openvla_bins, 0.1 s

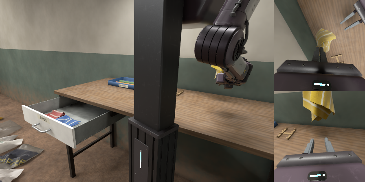R 477 -40 873, 29 18 94, 95 9 -31, 36. L 523 -268 939, 23 90 38, -87 36 -33, 3. Base. Camera 1202, 0 -96 -28

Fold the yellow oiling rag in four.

127 125 127 128 128 128 84 128 128 128 128 128 128 0 128 128 128
